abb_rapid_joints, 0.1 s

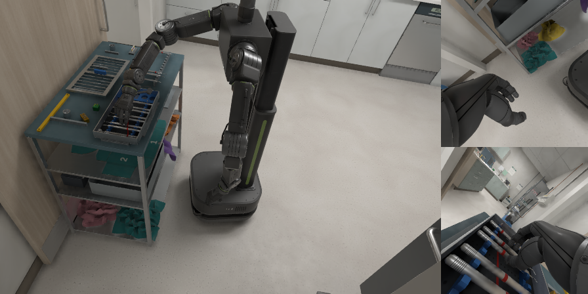R joints 74 4 -101 65 107 -15 -33, 549 188 889, 15 35 -92, 24 89 38, 18, tips 12 25 105, 20 55 105, 5 56 106, -8 35 53, -18 34 48. L joints 21 56 -119 77 -48 -35 149, 141 381 534, -26 0 -97, -97 0 26, 30, tips 13 -18 105, 18 -61 105, 3 -60 105, -10 -61 102, -23 -62 92. Torso joints 741. Base. Camera 372 1216 1807, -17 -68 -72, -99 13 11
T_ROB_R: MoveAbsJ [73.9,3.8,-101.2,65.1,106.8,-14.6,-33.3], vmax, fine, tool0;
T_ROB_R: g_MoveTo 17.9;
T_ROB_R: Set_thumb [12.4,24.8,104.7];
T_ROB_R: Set_index [20.3,54.9,105.3];
T_ROB_R: Set_middle [5.2,55.7,105.5];
T_ROB_R: Set_ring [-8.3,34.6,52.8];
T_ROB_R: Set_little [-18.4,33.5,47.8];
T_ROB_L: MoveAbsJ [20.7,55.9,-118.8,76.8,-47.7,-34.8,149.4], vmax, fine, tool0;
T_ROB_L: g_MoveTo 30.0;
T_ROB_L: Set_thumb [12.6,-17.9,104.6];
T_ROB_L: Set_index [17.7,-60.8,105.1];
T_ROB_L: Set_middle [3.4,-60.3,105.3];
T_ROB_L: Set_ring [-10.4,-61.3,102.3];
T_ROB_L: Set_little [-23.2,-62.4,91.9];
Set_torso [740.8];
Set_base [0.0,0.0,0.0];

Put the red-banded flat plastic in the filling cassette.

T_ROB_R: MoveAbsJ [82.7,5.1,-105.5,71.1,106.2,-13.7,-23.4], vmax, fine, tool0;
T_ROB_R: g_MoveTo 17.2;
T_ROB_R: Set_thumb [12.5,24.8,104.7];
T_ROB_R: Set_index [20.3,55.2,105.3];
T_ROB_R: Set_middle [5.2,54.3,105.6];
T_ROB_R: Set_ring [-8.3,34.6,53.8];
T_ROB_R: Set_little [-18.2,33.5,47.9];
T_ROB_L: g_MoveTo 29.9;
T_ROB_L: Set_thumb [12.6,-17.6,104.1];
T_ROB_L: Set_index [17.6,-60.1,105.2];
T_ROB_L: Set_ring [-10.4,-61.2,102.3];
T_ROB_L: Set_little [-23.2,-62.3,91.9];
Set_base [0.1,0.2,0.0];
